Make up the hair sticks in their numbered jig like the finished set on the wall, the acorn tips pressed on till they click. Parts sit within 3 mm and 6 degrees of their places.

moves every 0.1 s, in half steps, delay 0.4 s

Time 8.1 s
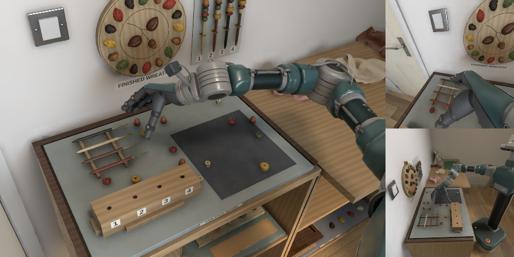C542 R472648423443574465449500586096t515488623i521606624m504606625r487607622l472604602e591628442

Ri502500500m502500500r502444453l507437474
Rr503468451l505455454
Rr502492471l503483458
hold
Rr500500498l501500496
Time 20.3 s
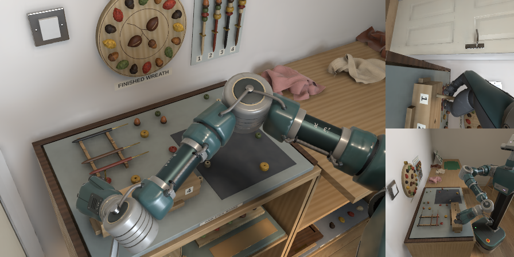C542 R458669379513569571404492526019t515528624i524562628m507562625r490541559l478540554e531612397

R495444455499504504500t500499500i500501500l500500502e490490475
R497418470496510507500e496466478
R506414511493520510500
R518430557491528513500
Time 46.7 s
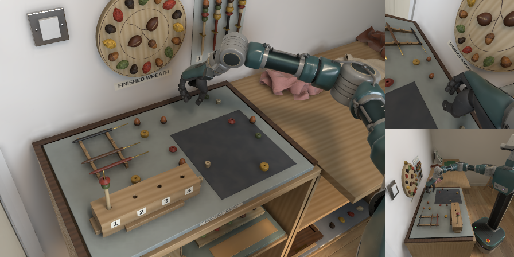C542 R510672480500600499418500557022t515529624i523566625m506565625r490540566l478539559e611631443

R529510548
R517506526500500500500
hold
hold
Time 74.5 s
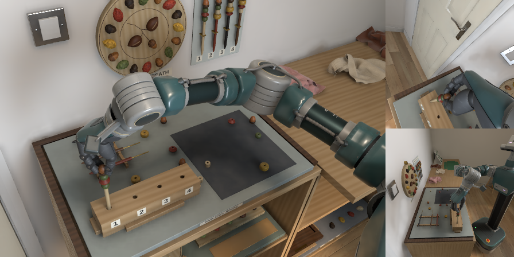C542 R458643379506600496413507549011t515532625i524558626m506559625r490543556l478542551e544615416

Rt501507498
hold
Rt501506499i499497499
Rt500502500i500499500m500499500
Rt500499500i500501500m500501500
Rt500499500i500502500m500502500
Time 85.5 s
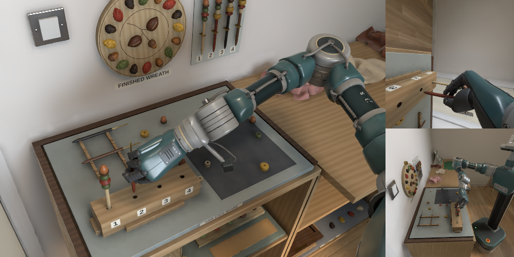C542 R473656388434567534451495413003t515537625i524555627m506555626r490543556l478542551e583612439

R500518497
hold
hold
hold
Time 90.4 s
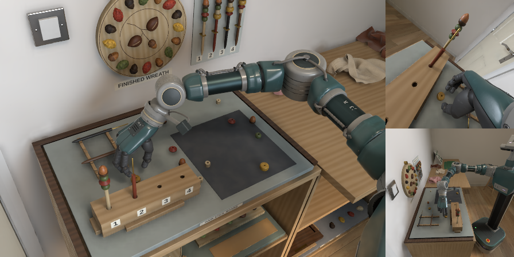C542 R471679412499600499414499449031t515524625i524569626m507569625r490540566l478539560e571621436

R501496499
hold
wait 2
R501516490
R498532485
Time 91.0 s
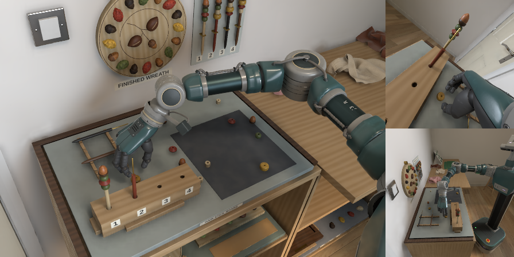C542 R471678412499600500414499449031t515524625i524569626m507569625r490540566l478539560e572620436

R499540486
R500532494t500505500i500496500m500497500
R503522497t500507500i500493500m500495500
R501512496m500495500e494502497
R501506496t500506499i500493499m500495500
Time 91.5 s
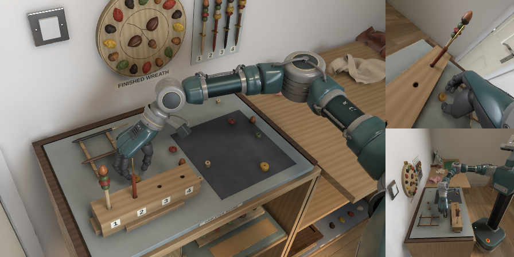C542 R470682411499600500414499449031t515524625i524569626m507569625r490540566l478539560e571623436

Rt500502499i500497499m500499500
Rt501507498i499496499m500498499r500500499l501500499
Rt501512497i499495498m499497498r500500497l501500497
Rt502514496i499493498m499495498
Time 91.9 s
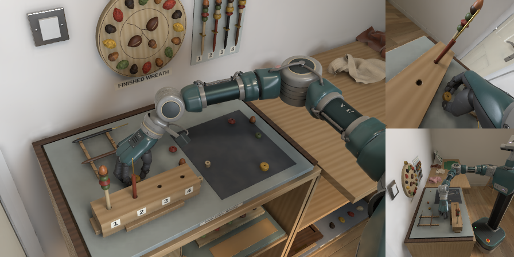C542 R470686410499600500414499449021t515529625i524564626m507565625r490540566l478539560e570623436

Rr500500497
Rr500500497l501500497
Rt501512497
Ri498493498r500500497
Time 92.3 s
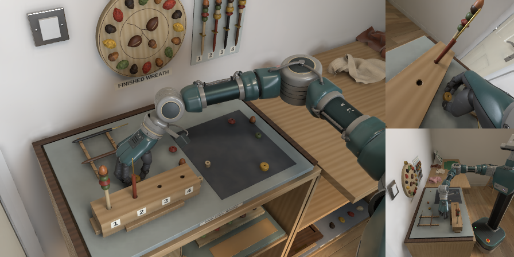C542 R470686410499600500414499449019t515530625i524563626m506564625r490540564l479539558e570623436

Rr500500497l500500498
hold
R501496499r500501497l500500498
R501488499
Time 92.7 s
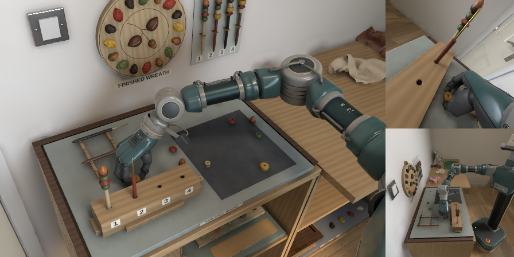C542 R470686410499600500414499449018t515530624i524563626m506564625r490540561l479539555e570623436

R500472497
R500454497500500500500r499501499l500501499
R501432496
R501414496e500458497
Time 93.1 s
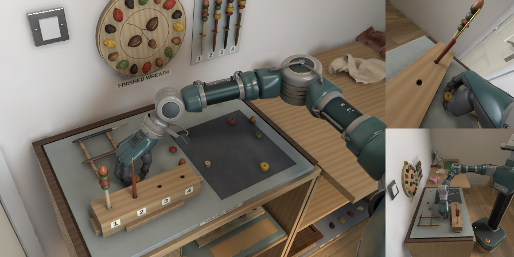C542 R470686411499600500414499449018t515530624i524563626m506564625r491541558l479539553e570623436

R501402490r500501499l500501499
R501398487
R502398480
R503398476e498456490
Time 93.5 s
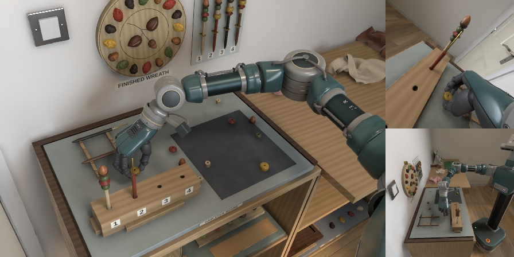C542 R470674410499600500414499449018t515530624i524563626m506564625r490541557l479540552e571618436

R504404466e495454487
R503412455e492454485
R506432443
R507452439
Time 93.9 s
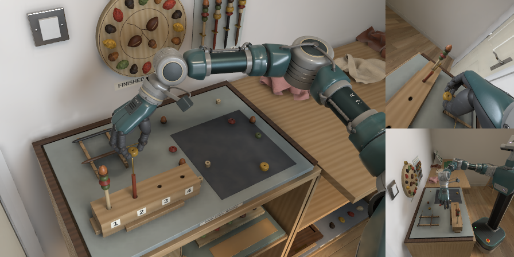C542 R471653407499600500414499449018t515530624i524563626m506564625r490542556l478541551e572608434

R506474443
R505488450
R503498470
hold
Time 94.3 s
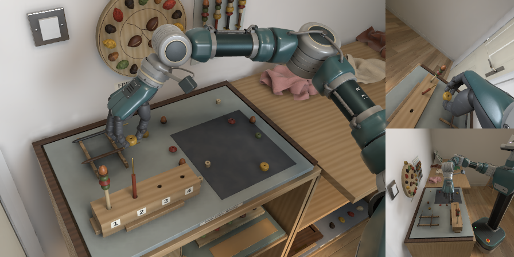C542 R472639397499600500414499449018t515530624i524563626m506564625r490542556l478541551e571600432

R500500497
hold
R501500496
R505510491
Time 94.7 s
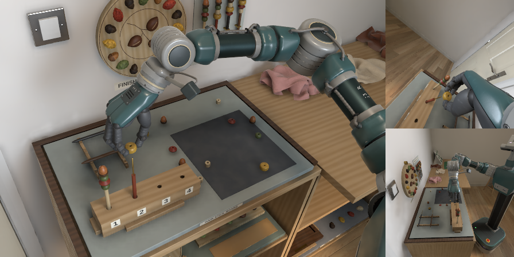C542 R472637391499600500414499449018t515530624i524563626m506564625r490542556l478541551e570599431

R508518488
R507520490
R503514494
R501514496
R501514496
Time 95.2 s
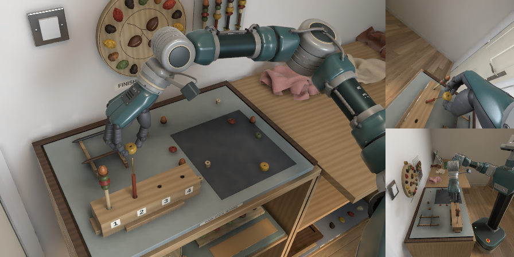C542 R473639390499600500414499449018t515530624i524563626m506564625r490542556l478541551e570599431

R501510496
hold
R500500497
Re497496497
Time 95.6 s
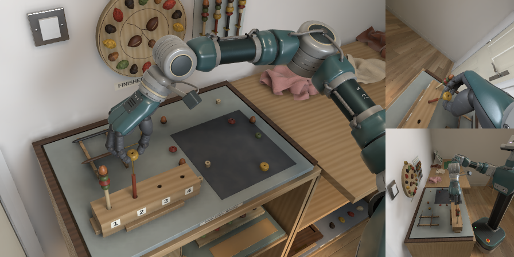C542 R473642390500600500414499449018t515530624i524563626m506564625r490542556l478541551e570601432

hold
hold
R501516496
R500534494
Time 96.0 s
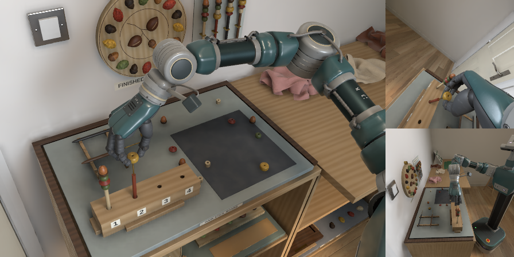C542 R473643389500600500414499449018t515530624i524563626m506564625r490542556l478541551e570601432

R500542494
R501538493
R501532493
R503528494t501509498i499494498m501497499r500501500l500501500
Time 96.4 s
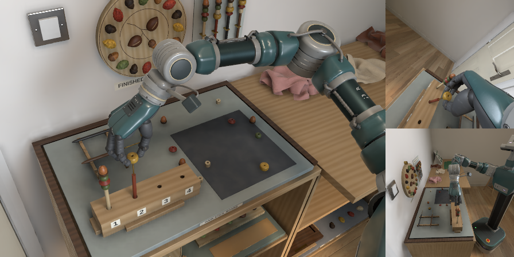C542 R473645389499600500414499449018t515530624i524563626m506564625r490542556l478541551e570602432

R501518496t500503500i500498500m500499500l500501500
R500508497t500499500i500501500m500501500r500499500l500499500
Rt500499500i500502500r500499500l500499500
Rt500498500i500502500m500502500
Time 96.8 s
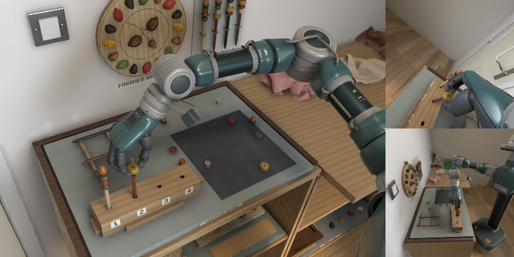C542 R473653389500600500414499449018t515530624i524563626m506564625r490542556l478541551e570605433

Rt500498500i500503500m500503500
Rt500497500i500504500m500504500
Rr500499502l501500501
Rm500501500r500499504l501499505
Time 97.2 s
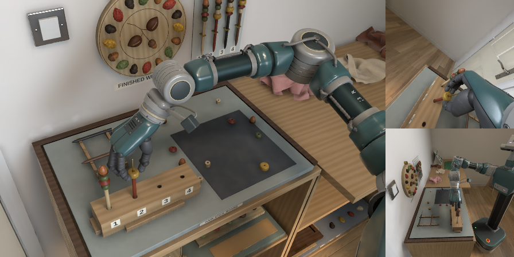C542 R473655388499600500414499449022t514528625i524565626m506565625r490542556l478541551e569605433

Rt501499500l501499504
R503482497r500499506e500488497
R503454497t501502499i500498499l501499505e500478494
R501424499m500498500r500500505e501466490
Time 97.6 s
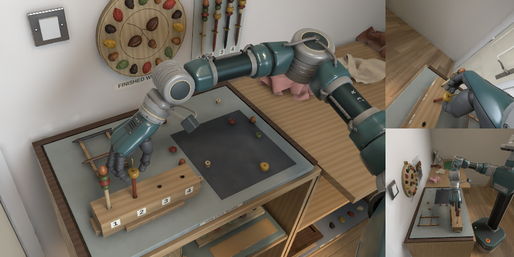C542 R473655388500600500414499449028t514525625i524569626m506569625r490541557l478541552e569605433

R501404499t500506499i499496500l500500503
R512416522t500502500i500498500l500500501
R532450556500504500500i499500500
R550492588500508500500t500504499i500498499m500496499r500500499l500500499
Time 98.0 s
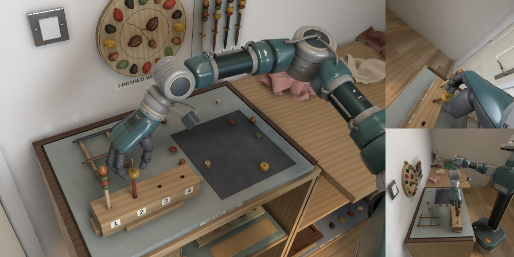C542 R473649388500600500414499449027t515526624i524568625m506569625r490540563l479539557e570601432

R556518596500510500500t500499500i500499500m501500500r500500501l500500501e568522532
R554536592501510499500t500504500i500497500m500498500r500500499l500500499e568526529
R551542590501512499500t501507498i500496499m500498499r500500497l501500498e566528525
R551548590501514499500t501509498i499495499m500496499e563534522
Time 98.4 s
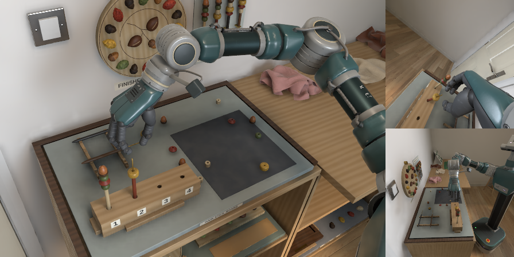C542 R477635396499600500413499451022t515529624i523566625m506567625r490540565l479539559e577600434

R553550591500516500500t500497501i500501501m500500501r500500502l500500501e562532518
R551548590500516500500t499493502r500500502l500500502
R551548590500516500500m500502501
R551548590501518499500r500500501
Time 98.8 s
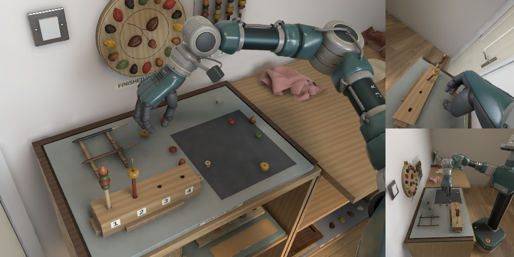C542 R488642416499600500409499458013t516535623i523562624m506564624r490540564l479539558e591605440

R551548590501518499500
R552548588500516500500e545526503
R551548590500516500500e543520501
R551546590500518500500
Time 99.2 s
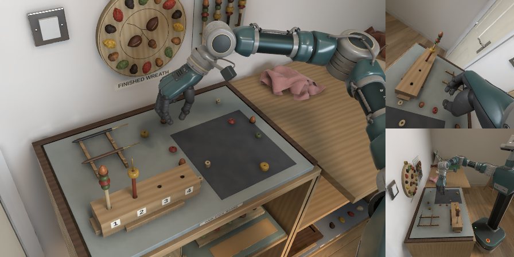C542 R498653435499600499405499468019t515530624i523564626m506564625r490540565l479539559e603612442

R551544590501516499500
R553542591503516500500
R553540594503514500500
R553538594500514500500
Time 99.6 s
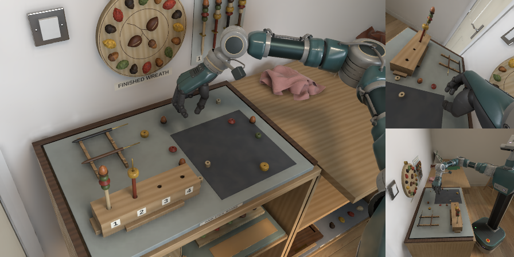C542 R508663454500600499402499480020t515530624i523564626m506564625r490540566l479539559e612616443

R553536594500514500500e504510498
R551530590501512501500
R548520581503508500500
R541512567501504499500
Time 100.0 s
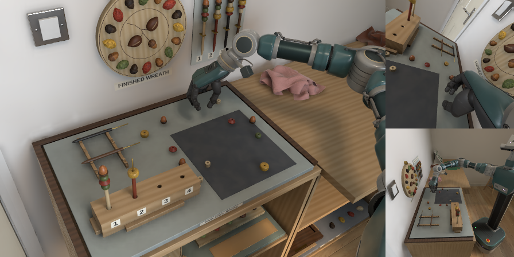C542 R519672473500600500400500491020t515530624i523564626m506564625r490540566l479539559e616621442

R532506554
R520502534
R509500514
hold
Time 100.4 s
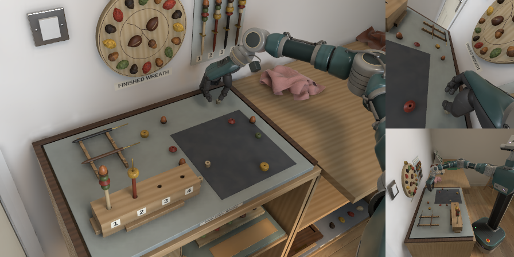C542 R529678492500600500400500498020t515530624i523564626m506564625r490540566l479539559e615623443

hold
R500500494
R497514492500502500500
R492530488
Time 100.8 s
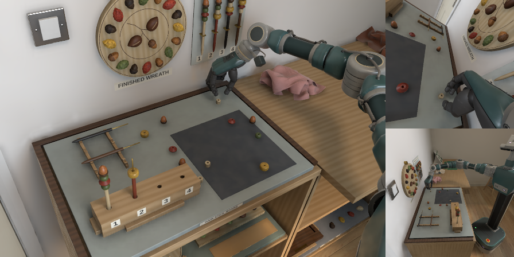C542 R532678498500600500400500498020t515530624i523564626m506564625r490540566l479539559e613624443

R494536489
R495530493t500503500i500496500m500497500
R500520497t500505500i500494500m500495500
R501512496t500505500i500494500m500495500
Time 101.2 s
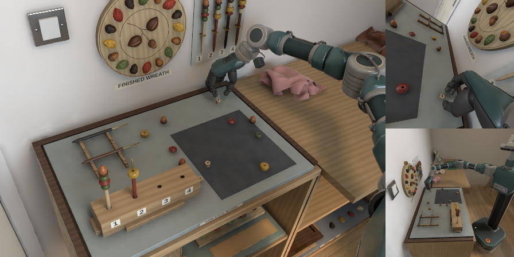C542 R531682498500600500400500499020t515530624i523564626m506564625r490540566l479539559e613624443

Rt500505500i500493500m500495500
Rt500499500i500499500m500495500
Ri500499499m500495500
Rt501502500i500498499m500499500
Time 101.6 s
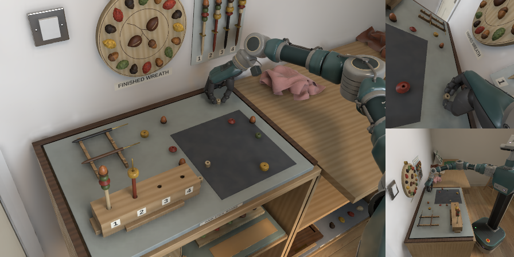C542 R530686497500600500400500499012t515533624i523559626m506560625r490540566l479539559e612626443

Rt501508498i500494498m500500499
Rt501513497i499492498m500498498r500500497l500500498
Rt501515496i498492498m500495498l501500497
Ri498492498m500495498
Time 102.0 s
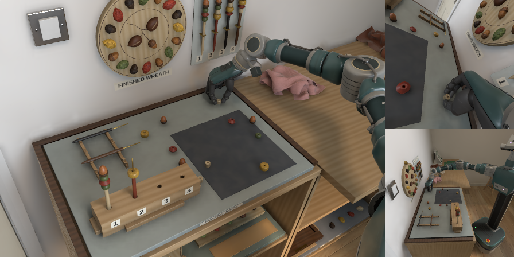C542 R530686497499600500400499499010t515532625i524558626m506556626r490540566l479539559e612626443

Rt502513496r500500497l501501497
hold
Rr500500497l500500498
R500498497r500500497l500500498
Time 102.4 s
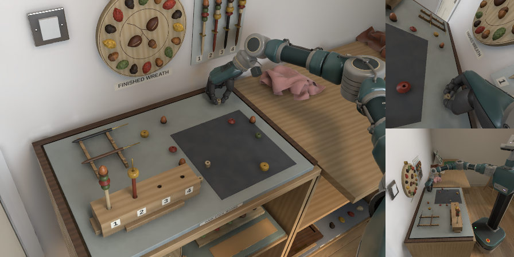C542 R531686497500600500400500499007t514534625i524556626m506557625r491540563l479539557e613626443

R501490496
R498472490t503513496r499501497l500501498
R493454480
R481442458
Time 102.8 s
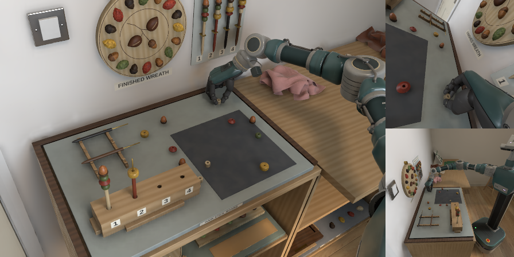C542 R531686497500600500400500499007t514534625i524556626m506556625r491540560l479540554e612626443

R467438438500502500500t503512496i498491497r500501499l500501499
R458436421500504500500e518472495
R455440416500506500500e511470497
R453444409500506500500r500501499l500501499e506472497
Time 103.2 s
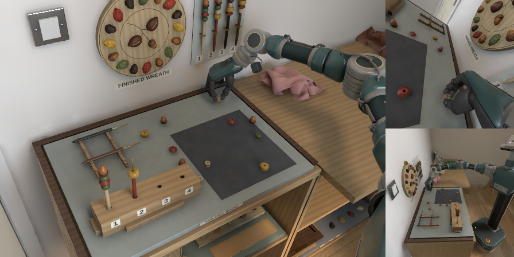C542 R529679493500600500400500499007t514535624i525557626m506556625r490541557l479541552e615624443

R452450407500508500500
R452450407499508501500
R452452407499508501500
R452454407500508500500
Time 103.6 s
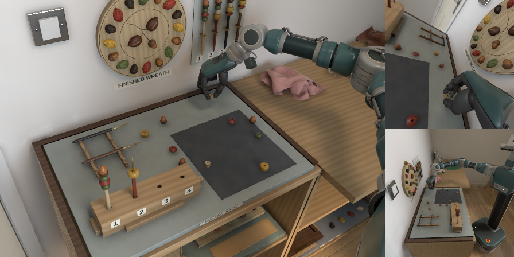C542 R520667477500600500400500503007t515535624i525557626m506556625r490542557l478542551e618618442

R450456406500508500500e467474500
R449458405500508500500e464464497
R449460405500508500500
R451462405500508500500t503512496i497490496r499501500
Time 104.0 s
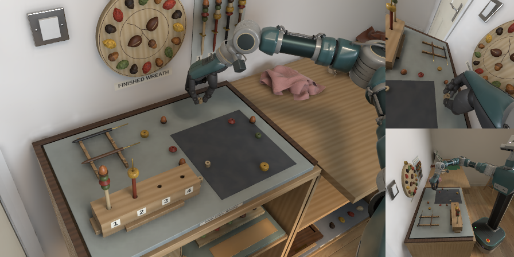C542 R510658459500600500400500509006t515535624i525557626m506556625r490542556l478542551e615614442

R451462405500508500500
R450464403500508500500
R449466402500508500500e436460485
R449468402499508501500e434458481
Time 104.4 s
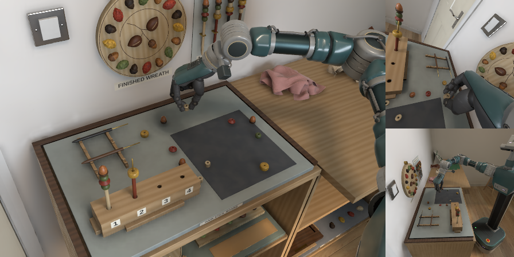C542 R500650440500600500401500514006t515535624i525557626m506556625r490542556l478542551e607607441

R449470402499508501500e429460477
R449474402500506500500e425464472
R449476405500506500500e425466467
R452482410e429472465
